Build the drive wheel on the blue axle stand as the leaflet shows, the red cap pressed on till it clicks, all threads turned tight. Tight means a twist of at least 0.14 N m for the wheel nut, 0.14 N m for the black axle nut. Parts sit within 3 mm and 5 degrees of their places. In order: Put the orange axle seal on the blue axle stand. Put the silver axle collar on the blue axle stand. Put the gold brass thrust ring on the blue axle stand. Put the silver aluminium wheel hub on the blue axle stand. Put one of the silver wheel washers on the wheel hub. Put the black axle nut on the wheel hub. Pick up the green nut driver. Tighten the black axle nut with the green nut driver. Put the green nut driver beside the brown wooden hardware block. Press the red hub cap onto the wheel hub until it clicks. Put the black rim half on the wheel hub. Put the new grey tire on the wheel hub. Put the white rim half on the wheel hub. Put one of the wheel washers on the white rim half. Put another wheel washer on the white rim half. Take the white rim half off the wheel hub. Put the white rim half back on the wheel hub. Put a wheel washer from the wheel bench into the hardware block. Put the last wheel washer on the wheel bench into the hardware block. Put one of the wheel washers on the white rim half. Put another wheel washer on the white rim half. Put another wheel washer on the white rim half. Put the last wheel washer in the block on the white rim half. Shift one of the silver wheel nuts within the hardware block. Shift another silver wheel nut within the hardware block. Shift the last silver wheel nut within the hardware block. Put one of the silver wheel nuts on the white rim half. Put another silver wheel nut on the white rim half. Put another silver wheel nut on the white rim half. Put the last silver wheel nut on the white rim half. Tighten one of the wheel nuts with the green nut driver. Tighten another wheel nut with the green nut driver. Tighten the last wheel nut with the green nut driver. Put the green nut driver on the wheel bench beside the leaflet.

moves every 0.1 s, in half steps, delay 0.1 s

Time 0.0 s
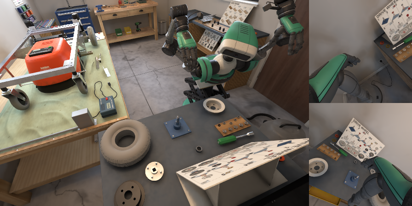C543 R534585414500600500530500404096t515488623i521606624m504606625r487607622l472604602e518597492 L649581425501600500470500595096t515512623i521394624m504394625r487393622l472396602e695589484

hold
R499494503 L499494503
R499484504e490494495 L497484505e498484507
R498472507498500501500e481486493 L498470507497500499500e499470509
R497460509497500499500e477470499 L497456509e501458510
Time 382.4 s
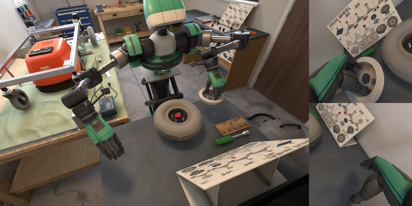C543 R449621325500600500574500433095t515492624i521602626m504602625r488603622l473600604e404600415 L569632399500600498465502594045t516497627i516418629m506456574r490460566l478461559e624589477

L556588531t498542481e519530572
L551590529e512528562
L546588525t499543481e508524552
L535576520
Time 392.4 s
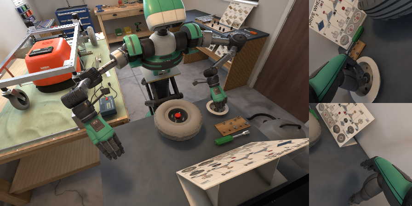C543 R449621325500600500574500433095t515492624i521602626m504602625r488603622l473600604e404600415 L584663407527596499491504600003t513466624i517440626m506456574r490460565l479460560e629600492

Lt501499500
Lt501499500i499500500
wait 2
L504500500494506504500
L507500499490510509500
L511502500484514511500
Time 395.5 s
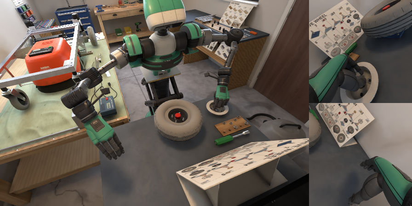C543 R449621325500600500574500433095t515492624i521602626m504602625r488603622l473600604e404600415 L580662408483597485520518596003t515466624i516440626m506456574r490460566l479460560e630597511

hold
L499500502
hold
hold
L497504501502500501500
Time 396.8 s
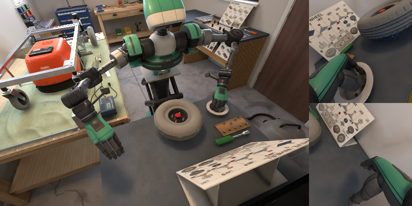C543 R449621325500600500574500433095t515492624i521602626m504602625r488603622l473600604e404600415 L577665409478597487523518596001t516464624i516440626m506456574r490460566l479460560e630598510

L511504494t499503501
L513504495
L513504495
L513504495t498504502
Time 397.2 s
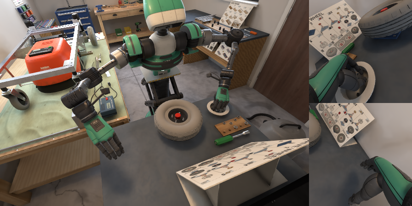C543 R449621325500600500574500433095t515492624i521602626m504602625r488603622l473600604e404600415 L580665407478597487523518596000t516464624i516440626m506456574r490460566l479460560e630598509

L511506494
L511506494t496505501
L511508496
L508508497t496505501
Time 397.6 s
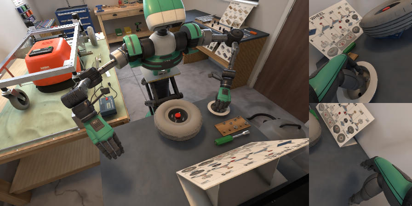C543 R449621325500600500574500433095t515492624i521602626m504602625r488603622l473600604e404600415 L581665406478597487523518596001t517464624i516440626m506456574r490460566l479460560e630597509

L505506498t496505501
L503504499t496506501
L502500501501498498500
L499492502500492496500
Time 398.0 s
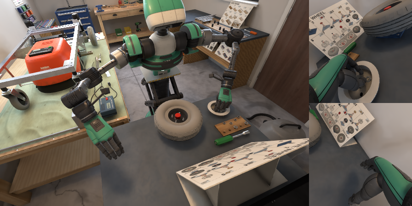C543 R449621325500600500574500433095t515492624i521602626m504602625r488603622l473600604e404600415 L582664406478597488523517596002t515466625i516440626m506456574r490460566l479460560e630597509

L499486502501486492500
L500484504505478489500t501498500
L500490504507472490500t502496499e501496494
L501494503509470491500e502494486
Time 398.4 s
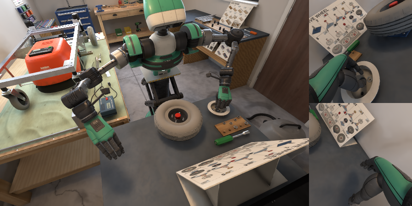C543 R449621325500600500574500433095t515492624i521602626m504602625r488603622l473600604e404600415 L583662407486598488512514598006t513469625i516440626m506456574r490460566l479460560e630597509

L502496501510468493500
L503496503511468494500
L502496505511468494500
L503494503512468492500
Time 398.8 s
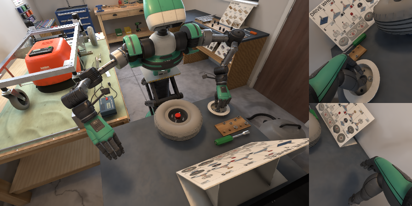C543 R449621325500600500574500433095t515492624i521602626m504602625r488603622l473600604e404600415 L584662407494599492490507599003t514466624i516440626m506456574r490460566l479460560e630597506

L503496503511470494500
L502496501511472496500
L501498503510478498500
L501500503505486498500
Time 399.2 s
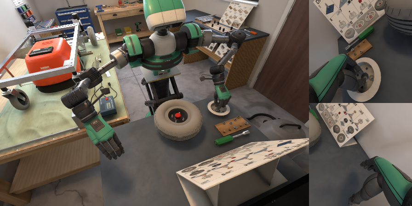C543 R449621325500600500574500433095t515492624i521602626m504602625r488603622l473600604e404600415 L584661408499600499470501595003t514466624i516440626m506456574r490460566l479460560e630597499

hold
hold
hold
Lt501505500i500495499
Lt501511500i500489499
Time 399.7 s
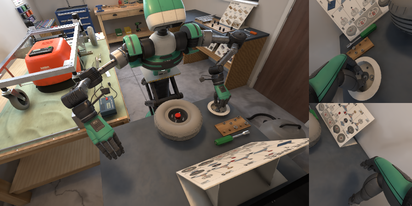C543 R449621325500600500574500433095t515492624i521602626m504602625r488603622l473600604e404600415 L585661408500600500466500594003t514466624i516440626m506456574r490460566l479460560e630597497

Lt500515500i499485500
L500498500t500512500
hold
Li500498500
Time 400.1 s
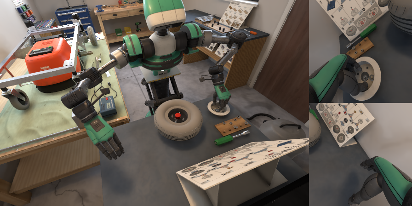C543 R449621325500600500574500433095t515492624i521602626m504602625r488603622l473600604e404600415 L585661408500600500466500594024t515480624i515426625m506456575r490460566l479460560e630597497

hold
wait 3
L500500500t500494500i500506500
Lt500488500i500512500
Lt500488500i500512500
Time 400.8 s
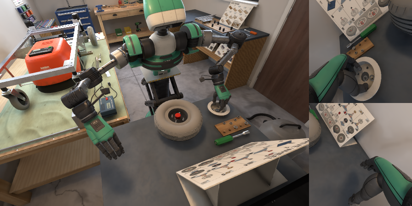C543 R449621325500600500574500433095t515492624i521602626m504602625r488603622l473600604e404600415 L585661408500600500466500594023t515479624i515428626m506456574r490460566l479460560e630597497

Lt500489500i501512500
Lt500497500i501506500
Lt500497500i501504500
Lt500499499i500503499
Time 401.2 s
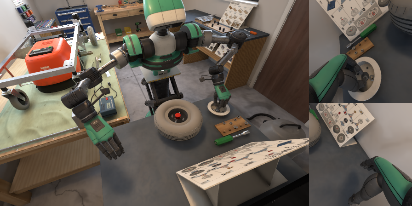C543 R449621325500600500574500433095t515492624i521602626m504602625r488603622l473600604e404600415 L585661408500600500466500594005t515468624i516440626m506456574r490460566l479460560e630597497

Lt500498499i500504499m500500498r500500499l500500499
Lt500499500i500501500m500501500r500500501l500501500
Lt500498500i500502500m500500499r500500499l500500499
Lt500499500m500500498r500500498l501500499
Lt500499500i500498500m500500501r500500501l501500500
Lr500500501
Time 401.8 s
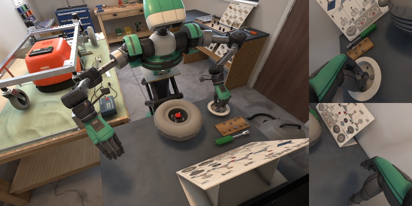C543 R449621325500600500574500433095t515492624i521602626m504602625r488603622l473600604e404600415 L585661408500600500466500594000t515466624i516444625m506456573r490460565l478461559e630597497

L503500499l500500501
hold
hold
hold
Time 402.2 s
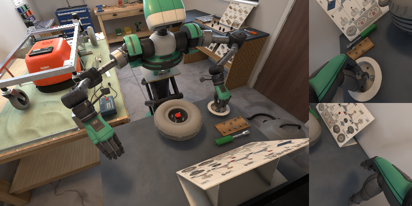C543 R449621325500600500574500433095t515492624i521602626m504602625r488603622l473600604e404600415 L585661408500600500466500594001t515465624i516442625m506456575r490460566l479461559e630597497

L502498501
L500498500499506502500
L497500501498516505500
L495502502497526507500
L492502503495532511500
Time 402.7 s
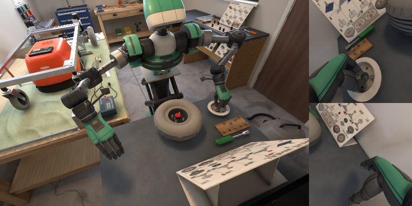C543 R449621325500600500574500433095t515492624i521602626m504602625r488603622l473600604e404600415 L585661408497600499473500596001t515465624i516442625m506456575r490460566l479461560e630597499

L492500503494534513500
L492500503494534513500
L493500501497534512500
L493500501499534513500
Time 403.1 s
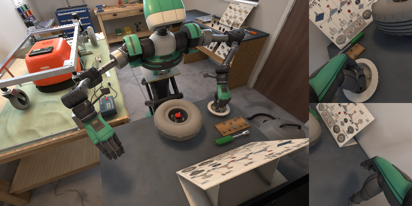C543 R449621325500600500574500433095t515492624i521602626m504602625r488603622l473600604e404600415 L582661409488599498497502600001t515465624i516442625m506456575r490460566l479461560e630597505

L493500501499534513500
L491502500499534513500
L491502500499532513500
L491502500499528513500e500496489
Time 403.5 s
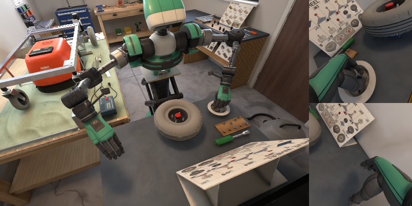C543 R449621325500600500574500433095t515492624i521602626m504602625r488603622l473600604e404600415 L580662409479598502521502598001t515465624i516442625m506456575r490460566l479461560e630597506

L491506500500522509500
L490512502500512504500
L491514505
hold
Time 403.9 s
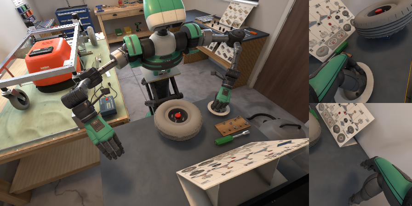C543 R449621325500600500574500433095t515492624i521602626m504602625r488603622l473600604e404600415 L578663409474597505533504594001t515465624i516442625m506456575r490460566l479461560e630596504

hold
hold
L500502500500502500500
L499506497498504499500
L499508497
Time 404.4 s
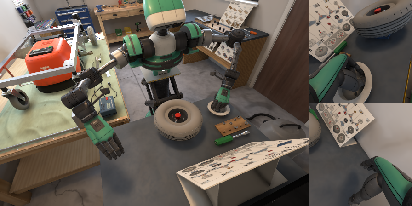C543 R449621325500600500574500433095t515492624i521602626m504602625r488603622l473600604e404600415 L578664410474596505534504594001t515465624i516442625m506456575r490460566l479461560e630597504

L498508499
L499506502
L499504502
Lt500499500i500502500m500500499
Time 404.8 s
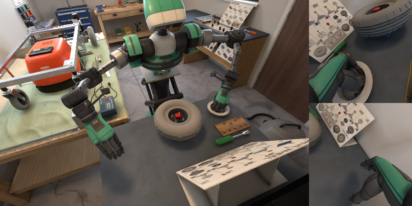C543 R449621325500600500574500433095t515492624i521602626m504602625r488603622l473600604e404600415 L578665409475597505535505594001t515465624i516442625m506456575r490460566l479461560e630597504

Lm500500497r500500498l500500498
Lt500499500i500502499
Lt499501501i499499500m500500501r500500501l500500501
Lt499502501
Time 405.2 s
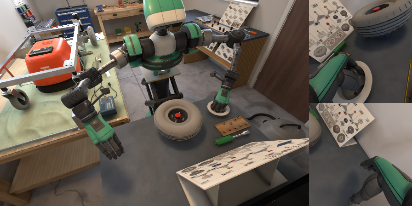C543 R449621325500600500574500433095t515492624i521602626m504602625r488603622l473600604e404600415 L578665409475597505535504594000t516463624i516444625m506456572r490460564l479461558e630597504

Li500498501
Lt499503501
hold
L500502500t499504501
L502500501500502500500
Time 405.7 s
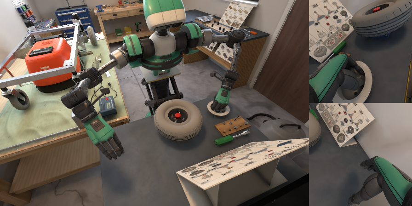C543 R449621325500600500574500433095t515492624i521602626m504602625r488603622l473600604e404600415 L578665409475597505535505594000t516463624i516442626m507456574r490460566l478461560e630597504

L503500499501504498500
L505500498499506497500t499503501
L508500497499508497500t498503501
L511502496498510495500
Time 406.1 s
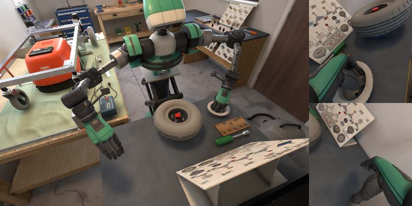C543 R449621325500600500574500433095t515492624i521602626m504602625r488603622l473600604e404600415 L578665409476597505538504592002t516466625i516442626m507456574r490460566l478461560e630597503

L511502494498510495500
L510502493498510495500t498501500
L510502493498512495500
L509502495498510495500
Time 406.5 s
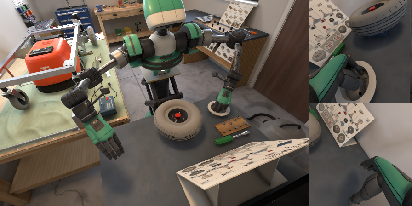C543 R449621325500600500574500433095t515492624i521602626m504602625r488603622l473600604e404600415 L580665408480598506545504589002t516466625i516442626m507456574r490460566l478461560e630597502

L508502497497508497500t498500500
L508502497497506497500
L505502498499506497500t498500499
Lt497500499
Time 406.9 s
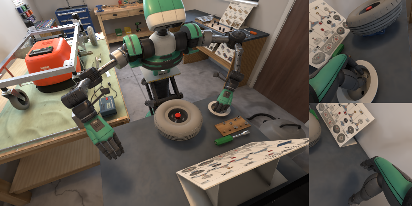C543 R449621325500600500574500433095t515492624i521602626m504602625r488603622l473600604e404600415 L582665407483598505550504586001t515465625i516442626m507456574r490460566l478461560e630598501

L503500499
hold
hold
Lt501500501
L499494502502498496500
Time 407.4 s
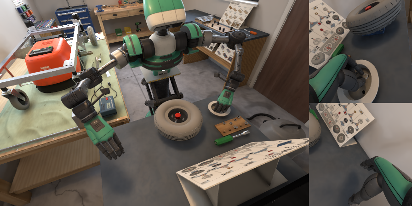C543 R449621325500600500574500433095t515492624i521602626m504602625r488603622l473600604e404600415 L582665407483598505551504586001t513465624i516442626m507456574r490460566l478461560e630598500

L497490503507496490500t502500500
L495490507513494481500
L494494508517492477500
L494496508519490478500
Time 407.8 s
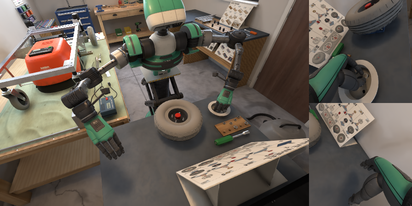C543 R449621325500600500574500433095t515492624i521602626m504602625r488603622l473600604e404600415 L582664408490599509549497587001t515465624i516442626m507456574r490460566l478461560e630596499

L497498507516490479500
L498500505510494487500
hold
hold
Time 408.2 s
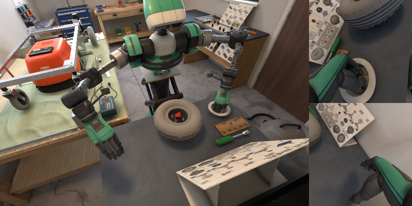C543 R449621325500600500574500433095t515492624i521602626m504602625r488603622l473600604e404600415 L582664409503598519542481589001t515465624i516442626m507456574r490460566l478461560e630595494

hold
L500500500
L500502500
L500506500
L500506500
L499504502
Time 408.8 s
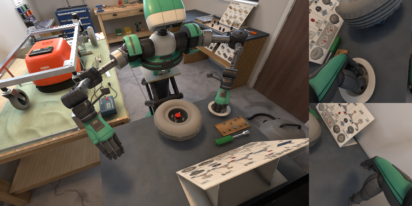C543 R449621325500600500574500433095t515492624i521602626m504602625r488603622l473600604e404600415 L582664409503598519542481589001t515465624i516442626m507456574r490460566l478461560e629595494

L499504502
hold
Li499499500
hold
Li499498500
hold
L500502500
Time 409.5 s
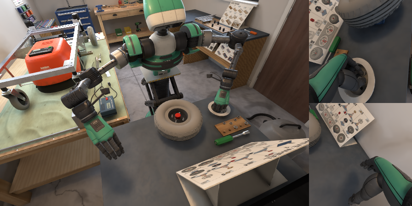C543 R449621325500600500574500433095t515492624i521602626m504602625r488603622l473600604e404600415 L582665409503598519542481589000t515465624i516443625m507456575r490460566l478461560e629595494

L500500500
Li499498501
L503498499i499497501
L503500497
L506500496
L506500496
L509500495
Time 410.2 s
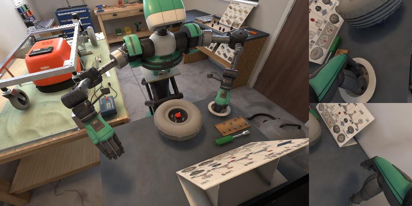C543 R449621325500600500574500433095t515492624i521602626m504602625r488603622l473600604e404600415 L583665409503598519542481589001t515465624i516441626m507456575r490460566l478461560e629595494

L509502495
L507502494
L507500494
L507500494
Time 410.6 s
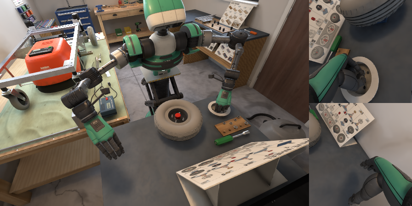C543 R449621325500600500574500433095t515492624i521602626m504602625r488603622l473600604e404600415 L584665408503598519542481589001t515465624i516441626m507456575r490460566l478461560e629595493

L507500494
L506500496i499500500
L503500497i500501500
hold
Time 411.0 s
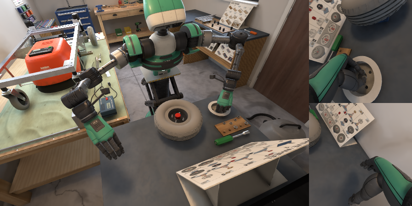C543 R449621325500600500574500433095t515492624i521602626m504602625r488603622l473600604e404600415 L586665406503598519542481589002t515465624i516440626m507456575r490460566l478461560e629595493

L500500500
hold
hold
hold
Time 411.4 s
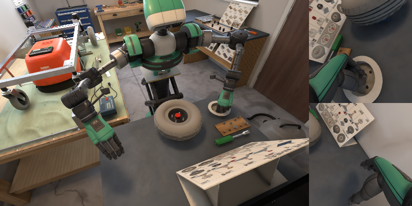C543 R449621325500600500574500433095t515492624i521602626m504602625r488603622l473600604e404600415 L586665406503598519542481589001t515465624i516441626m507456575r490460566l478461560e629595493

L502500501
hold
L504500500e500492500
L506500501
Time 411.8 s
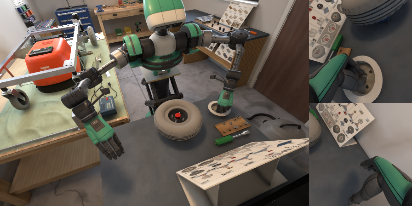C543 R449621325500600500574500433095t515492624i521602626m504602625r488603622l473600604e404600415 L586665406503598519542481589001t515465624i516442626m507456575r490460566l478461560e629595493

hold
L504502502
L502498501
L502494501
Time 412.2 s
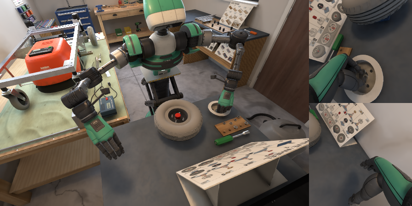C543 R449621325500600500574500433095t515492624i521602626m504602625r488603622l473600604e404600415 L587665406503598519542481589001t515465624i516442626m507456575r490460566l478461560e629594493

L499486502500496500500
L500484500497490501500
L500488500
hold
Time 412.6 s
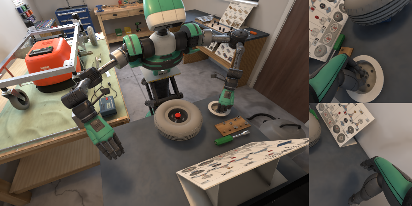C543 R449621325500600500574500433095t515492624i521602626m504602625r488603622l473600604e404600415 L587663406502598519539482590001t515465624i516442626m507456575r490460566l478461560e629594494

hold
hold
L500498500496486500500t500506501i499494500
L500496500494470499500t500511501i499489500
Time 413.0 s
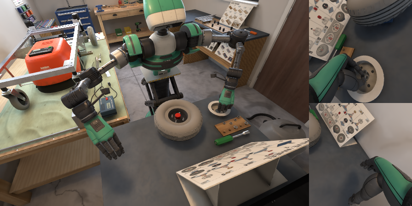C543 R449621325500600500574500433095t515492624i521602626m504602625r488603622l473600604e404600415 L587662406502598518537482591001t515465624i516441626m507456575r490460566l478461560e629594494

L501496503491464500500t500516500i499484500
L501498503491464500500
L499498502492464499500
L500498500493464497500
